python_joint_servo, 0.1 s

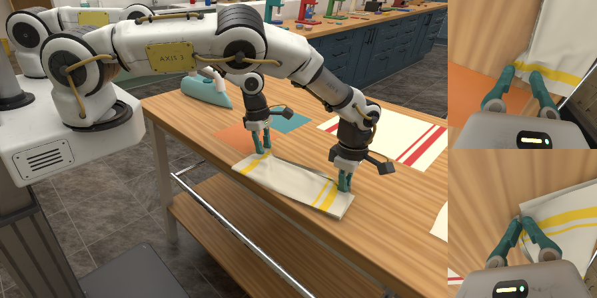R joints 45 75 19 54 -27 52 -120, 497 -512 894, 0 -7 -100, -99 -10 0, 2. L joints -38 80 20 42 -14 46 -30, 463 -272 907, 6 -27 -96, -98 -21 0, 25. Torso joints 760. Camera -76 -713 1344, 55 63 -54, 75 -66 0
right.servo_j([0.790, 1.314, 0.326, 0.937, -0.476, 0.905, -2.088])
right.gripper.move(0.002)
left.servo_j([-0.660, 1.404, 0.350, 0.735, -0.242, 0.803, -0.531])
left.gripper.move(0.025)
torso.move(0.760)

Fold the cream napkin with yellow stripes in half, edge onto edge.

right.servo_j([0.789, 1.322, 0.326, 0.930, -0.476, 0.904, -2.089])
right.gripper.move(0.003)
left.servo_j([-0.658, 1.412, 0.355, 0.726, -0.238, 0.802, -0.537])
left.gripper.move(0.033)
